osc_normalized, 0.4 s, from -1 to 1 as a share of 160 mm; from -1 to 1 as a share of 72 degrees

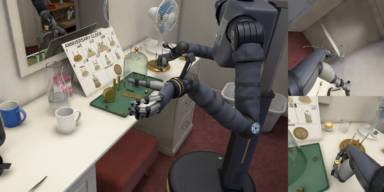R 394 -311 54, 37 22 -90, 46 -89 -3, 5, tips 18 32 106, 18 61 108, 6 43 67, -10 41 61, -22 40 55. L 447 562 380, 97 20 12, 19 -98 10, 96, tips 15 12 123, 21 -106 124, 4 -106 125, -13 -107 122, -28 -104 102. Camera 373 1229 762, 5 -86 -51, -99 -9 5

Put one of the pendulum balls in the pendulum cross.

[-0.045, -0.129, 0.052, 0.005, 0.003, -0.222, 0.96, 0.000, 0.000, 0.000, 0.000, 0.000, 0.000, 0.000, 0.000, 0.000, -0.006, 0.000, -0.007, 0.000, 0.000, 0.000, 0.000, 0.000, 0.000, 0.000, 0.000, 0.000, -1.00, 0.000, 0.000, 0.000, 0.000, 0.000, 0.000, 0.000, 0.000, 0.000, 0.000, 0.000, 0.000, 0.000, 0.000, 0.000]
